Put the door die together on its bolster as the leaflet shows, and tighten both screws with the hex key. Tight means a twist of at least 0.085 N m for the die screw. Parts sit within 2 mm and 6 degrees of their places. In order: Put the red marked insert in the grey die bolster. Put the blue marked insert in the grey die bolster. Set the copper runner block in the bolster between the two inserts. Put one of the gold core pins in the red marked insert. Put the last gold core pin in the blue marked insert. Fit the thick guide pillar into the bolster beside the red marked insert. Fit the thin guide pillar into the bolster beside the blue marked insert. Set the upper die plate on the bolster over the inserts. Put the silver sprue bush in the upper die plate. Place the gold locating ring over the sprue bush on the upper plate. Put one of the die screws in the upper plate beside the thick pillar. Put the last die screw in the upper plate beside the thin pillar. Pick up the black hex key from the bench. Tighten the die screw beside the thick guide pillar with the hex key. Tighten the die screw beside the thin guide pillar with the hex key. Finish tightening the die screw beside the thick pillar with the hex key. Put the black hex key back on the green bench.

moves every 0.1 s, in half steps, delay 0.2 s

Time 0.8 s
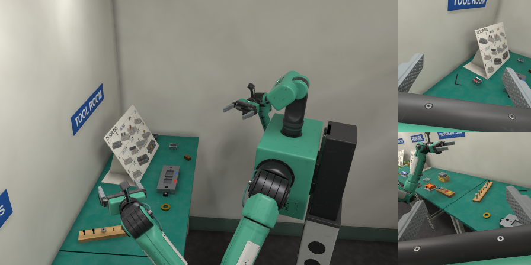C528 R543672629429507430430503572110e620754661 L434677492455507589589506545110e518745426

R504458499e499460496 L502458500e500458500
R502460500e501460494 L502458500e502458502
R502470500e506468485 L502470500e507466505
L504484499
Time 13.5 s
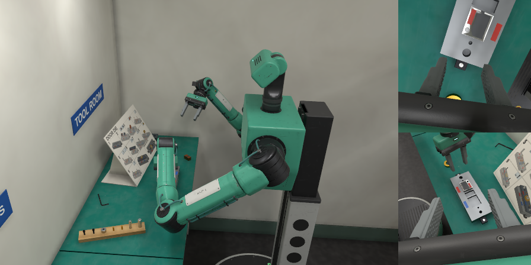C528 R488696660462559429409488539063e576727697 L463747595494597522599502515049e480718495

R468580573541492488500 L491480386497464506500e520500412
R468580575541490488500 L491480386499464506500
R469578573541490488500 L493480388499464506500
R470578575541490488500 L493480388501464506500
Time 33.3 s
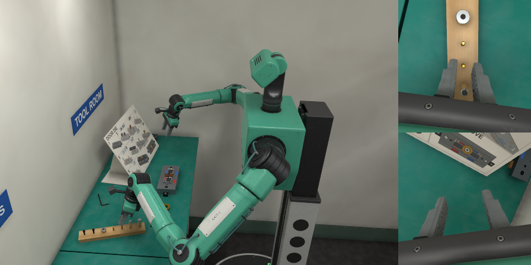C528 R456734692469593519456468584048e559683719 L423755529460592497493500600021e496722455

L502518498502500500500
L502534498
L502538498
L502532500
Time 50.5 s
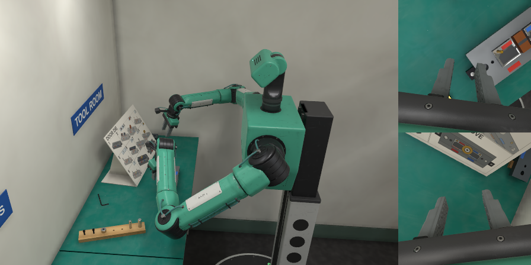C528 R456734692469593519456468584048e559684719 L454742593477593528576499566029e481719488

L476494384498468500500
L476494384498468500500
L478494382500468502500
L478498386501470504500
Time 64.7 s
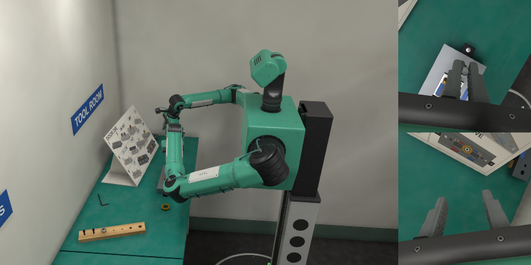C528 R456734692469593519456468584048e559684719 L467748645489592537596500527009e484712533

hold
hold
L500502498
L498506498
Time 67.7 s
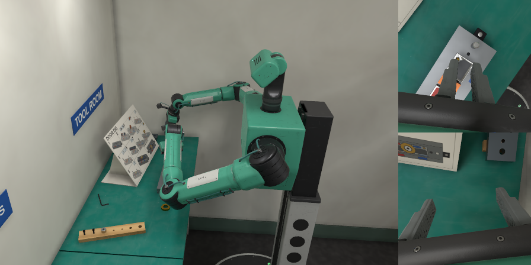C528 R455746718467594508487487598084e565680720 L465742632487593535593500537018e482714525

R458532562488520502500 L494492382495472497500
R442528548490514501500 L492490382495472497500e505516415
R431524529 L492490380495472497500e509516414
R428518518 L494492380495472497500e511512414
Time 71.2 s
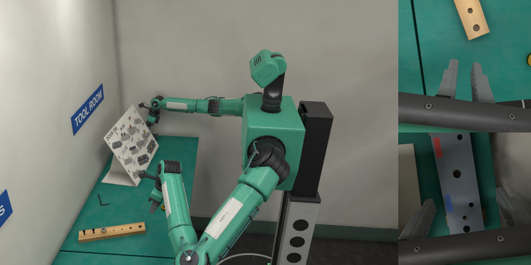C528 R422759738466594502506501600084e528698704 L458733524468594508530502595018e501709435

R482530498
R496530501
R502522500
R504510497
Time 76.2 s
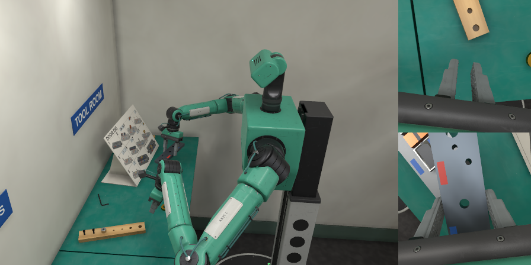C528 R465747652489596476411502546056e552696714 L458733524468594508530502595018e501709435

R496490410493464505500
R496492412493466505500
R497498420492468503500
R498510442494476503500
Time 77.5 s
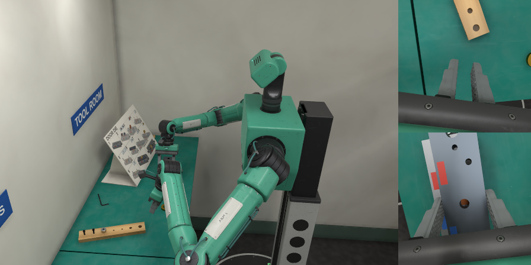C528 R463751623498594466400500506056e535711701 L458733524468594508530502595018e501709435

R506496499
R504500499
R504502499
R504500499
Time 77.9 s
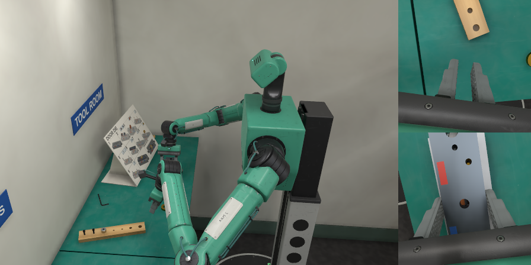C528 R465752623498594466400500506056e537711702 L458733524468594508530502595018e501709435

R502496500
R502492500
hold
hold
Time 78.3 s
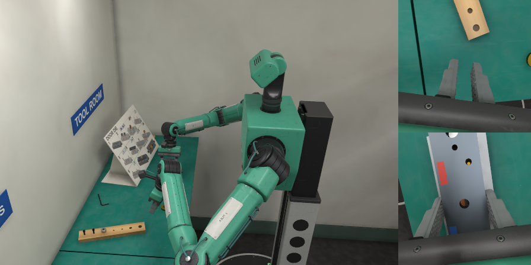C528 R466754622498594466400500506056e538712702 L458733524468594508530502595018e501709435

R502492500
R502494500
R502496500
R502496500
hold
R502492500
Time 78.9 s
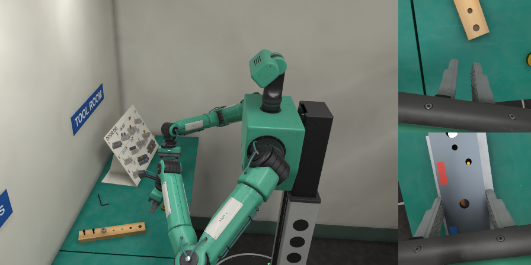C528 R466755622498594466400500506056e538712702 L458733524468594508530502595018e501709435

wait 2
R502496500
R502502500
R504506499
R502504500
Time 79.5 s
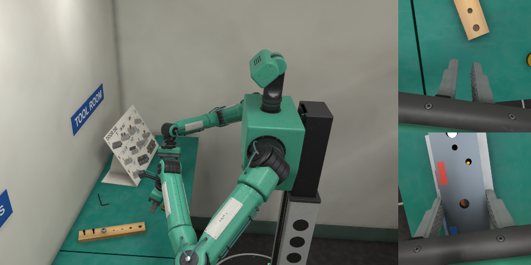C528 R465756623498594466400500506056e538712701 L458733524468594508530502595018e501709435

R502502500
R502502500
hold
R504494499
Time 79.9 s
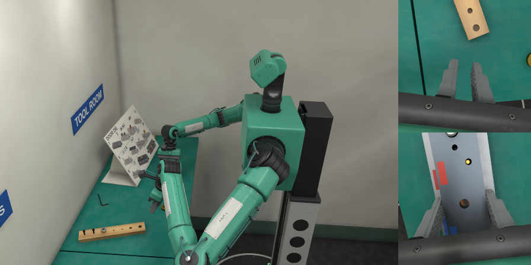C528 R465758622498594466400500506056e538713701 L458733524468594508530502595018e501709435

hold
hold
hold
R502498500500500500510 L504486497
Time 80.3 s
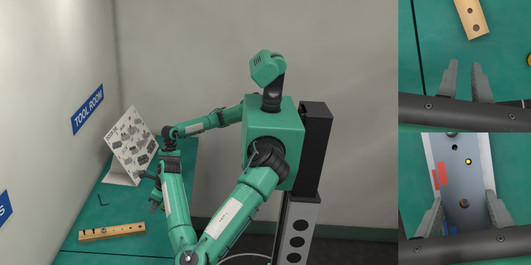C528 R466759622498594466400500506056e539713701 L458733524468594508530502595018e501709435

R502494500500500500509 L500474498
R502476500 L482466500502498502500
R503458504 L460468501502496502518
R497442523504508499500 L432488501500494502500
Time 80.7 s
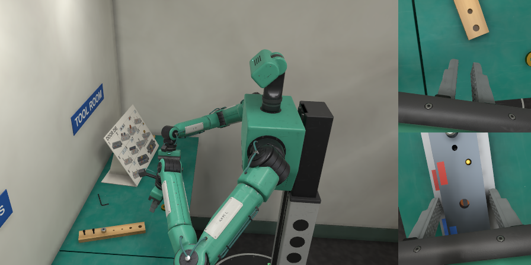C528 R466759622497594466400500506066e538713701 L458731524468594508530502595018e500709435

R494436547510520501500 L411512500501494504500
R490444574516532500500 L405530501503494506500
R487458597518542502500 L405538501503494506500
R486470609521548503500 L405542501503494506500
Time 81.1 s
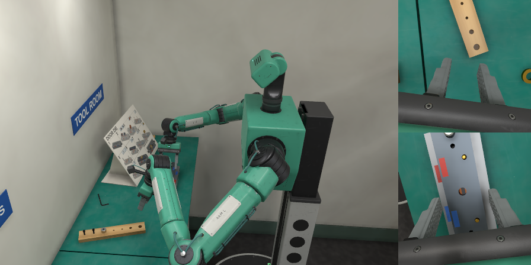C528 R465750625496595468401500510065e538708704 L448728524466594508527502596036e496707438

R487478611521548505500 L405542501501494506500
R485478611519548507500 L407544500501494506500
R485478611517548510500 L409548500503494506500
R484478609516548512500 L419556501503494506500
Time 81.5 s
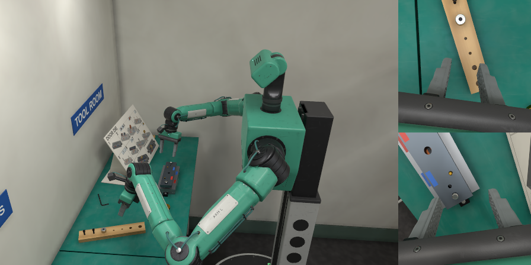C528 R462742649486598485410494543065e545699711 L425737525463593508522501597036e493709444

R484478609516548514500 L436560501
R486478607514546516500 L462558499501496504500
R487478601513544518500 L484550498
R491480584510536517500 L498530498
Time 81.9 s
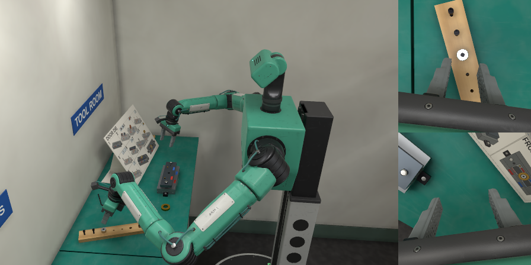C528 R459738672477597503431481570065e552691716 L408749525460592507518500598036e490712451

R492484562508526513500 L502510498
R496490531505514507500
R499496510
hold
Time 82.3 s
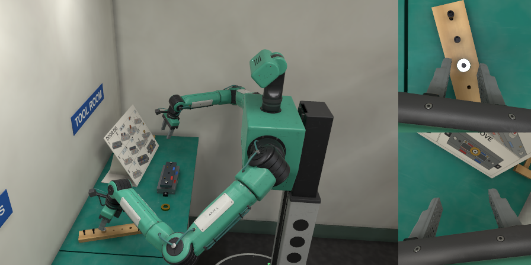C528 R456734690469593517454469583065e559685719 L406755525459591507517500598036e490714453

hold
hold
hold
R501498496
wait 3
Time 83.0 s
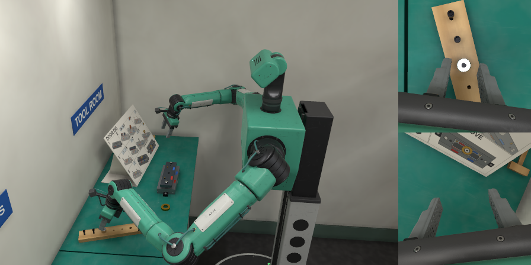C528 R456734692468593519456468584065e559685719 L406756525459591507517500598036e490714453

L500516500
L500532500502502500500
L500536500
R502498498 L500526498
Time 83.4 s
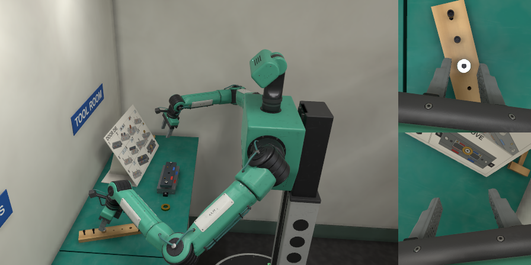C528 R456734691468593519456468584065e559685719 L405758525459591507517500598036e490715453

L502514500
hold
L502498498
L502498498500500500463
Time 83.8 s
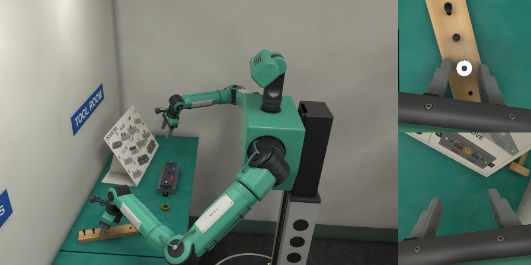C528 R456734691468593519456468584065e559685719 L405763525459591508518500598036e492717454

hold
hold
hold
hold
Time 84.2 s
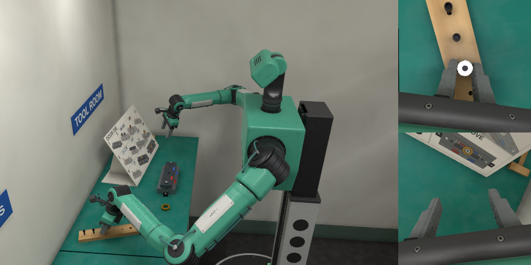C528 R456734691468593519456468584065e559685719 L405763525459591508518500598020e492717454

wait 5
L502482498
L502464502
L512446516500504500500
L527440539500508498500
L543446565500514498500
L554464586500518498500
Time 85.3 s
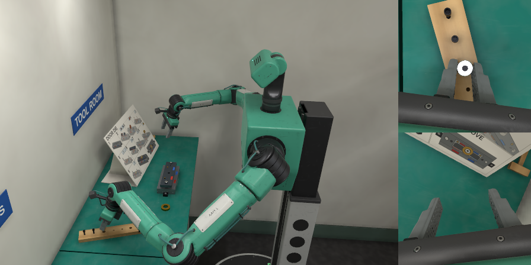C528 R456734691468593519456468584065e559685719 L406757527460591508519500598020e490715453

L561478595498520498500
L562482597498522498500
L563486596500522498500
L564486598502522498500
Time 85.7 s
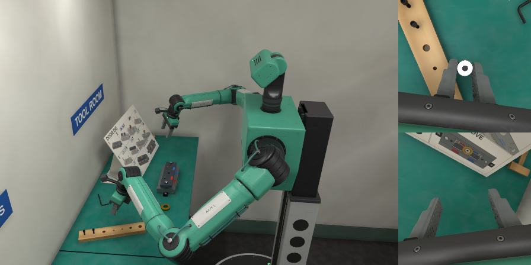C528 R456734691468593519456468584065e559685719 L416749543462592512530500595020e487714459

L563488596500522498500
L564486598500522500500
L561486595500522500500
L562486597502522500500
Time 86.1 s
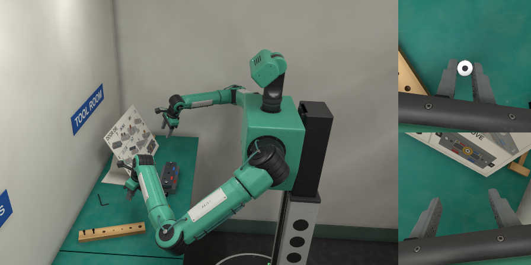C528 R456734691468593519456468584065e559685719 L429746564465592517545500589020e483716471

L563486596502522500500
L564486598502522500500
L563486596502522500500
L563486594502522500500
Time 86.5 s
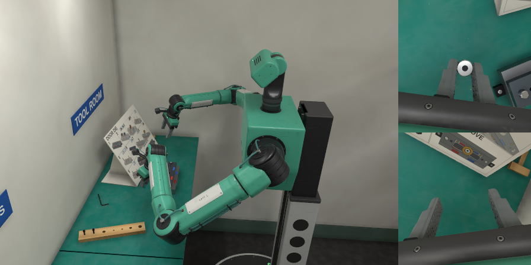C528 R456734691468593519456468584065e559685719 L442744584469592522559500581020e480717484

L563486596502522502500
L563490596502522502500
L561500593502520502500
L556514583502518502500e516508573
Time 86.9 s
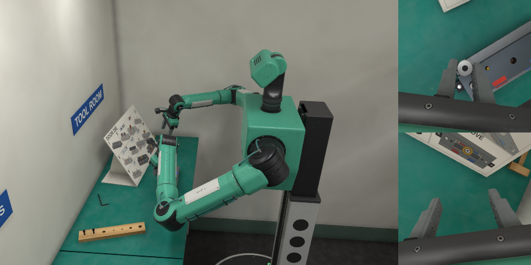C528 R456734691468593519456468584065e559685719 L455742605472592528571500571020e479716500

L538532557502512502500
L520542526502506502500
L506530503
L502510498
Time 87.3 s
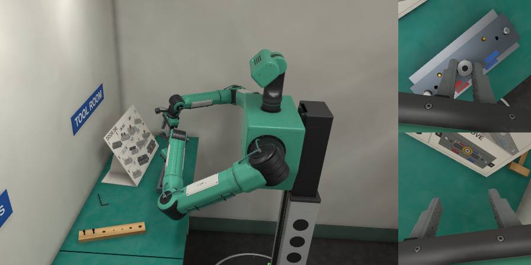C528 R456734691468593519456468584065e559685719 L465745622475591532579500561020e481717514

hold
hold
L500500498
L498504498500502500500
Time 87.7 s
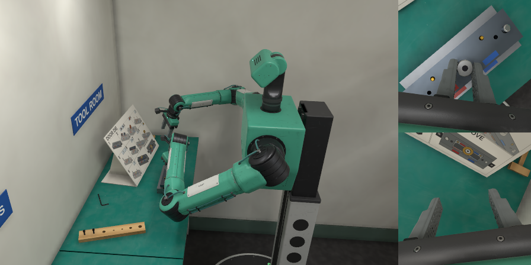C528 R456734691468593519456468584065e559685719 L466749623475591533579500561020e482719514

L500506498
L502506498
L502508498
L502508498
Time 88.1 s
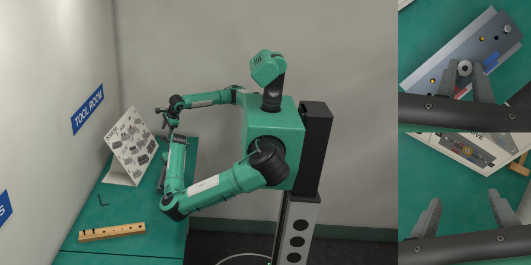C528 R456734691468593519456468584065e559685719 L465750623476591533580500560020e482719514

L502504498
L502502498
hold
hold
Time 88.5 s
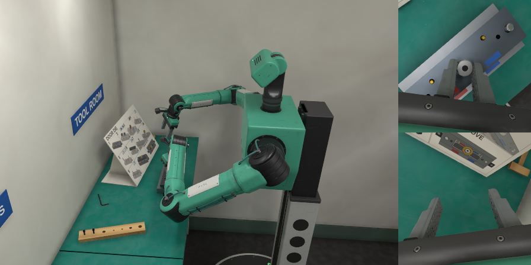C528 R456734691468593519456468584065e559685719 L465752623475591533580500560020e483720514

L502502498
L502506498
L502510498
L502508498
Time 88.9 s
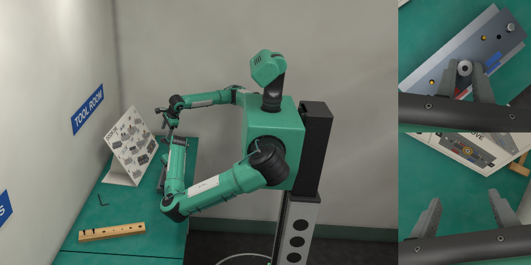C528 R456734691468593519456468584065e559685719 L465752623475591533580500560020e483720514

L502506498
hold
hold
hold
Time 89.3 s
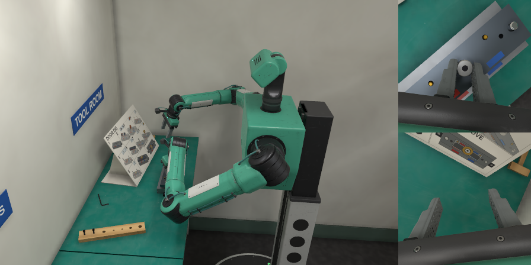C528 R456734691468593519456468584065e559685719 L465754623476591533580500560020e483721513

L502498498500500500510
L502498498500500500509
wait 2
L502490498
L502476498
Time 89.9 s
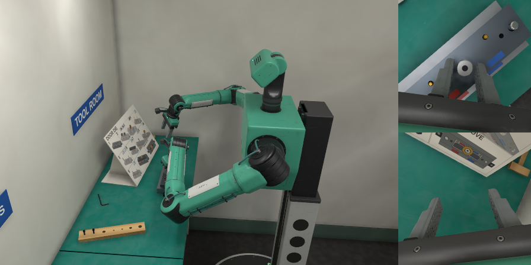C528 R456734691468593519456468584065e559685719 L465754623476591533580500560029e484721513

L502460486500498500500
L503450461500494500500
L503460429500490500527
L503480403498486500500
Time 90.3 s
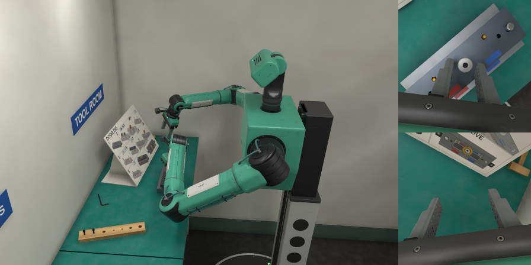C528 R456734691468593519456468584065e559685719 L466749621475591532579500561029e482719513

L503502389498482498500
L503514385498482498500e517524405
L505520384498482498500
L505522384498484498500
